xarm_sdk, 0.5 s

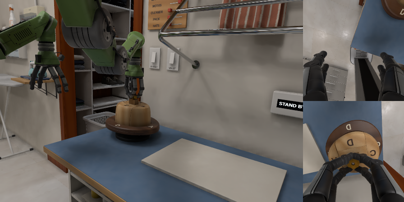R 613 -88 203, 0 0 -100, 48 88 0, 0, tips 19 -5 145, 18 3 144, -18 10 145, -18 -10 145. L 350 170 250, 0 0 -100, 0 -100 0, 126, tips 18 74 147, 18 -74 147, -18 -74 147, -18 74 147. Base. Camera -302 -556 403, 90 37 -21, 39 -92 4
right.set_servo_cartesian([612.6, -88.3, 203.2, -179.7, -0.2, 151.3])
right.set_gripper_position(0)
right.move_thumb(19.4, -5.0, 144.8)
right.move_index(18.4, 3.5, 144.4)
right.move_middle(-18.4, 9.7, 145.3)
right.move_ring(-18.4, -9.6, 145.3)
left.set_servo_cartesian([349.6, 170.0, 250.4, 180.0, -0.1, 0.0])
left.set_gripper_position(850)
left.move_thumb(18.4, 74.0, 146.6)
left.move_index(18.4, -74.1, 146.5)
left.move_middle(-18.4, -74.1, 146.5)
left.move_ring(-18.4, 74.1, 146.5)
base.move(0.0, 0.0, 0.0)

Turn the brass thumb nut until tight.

right.set_servo_cartesian([613.4, -88.7, 203.7, -179.7, 0.0, 102.8])
right.move_thumb(18.4, 1.8, 141.6)
right.move_index(18.4, -7.4, 139.0)
right.move_middle(-18.4, -4.0, 139.0)
right.move_ring(-18.4, 3.1, 139.3)
left.set_servo_cartesian([349.6, 170.1, 250.4, 180.0, -0.1, 0.0])
base.move(0.2, 0.0, 0.0)
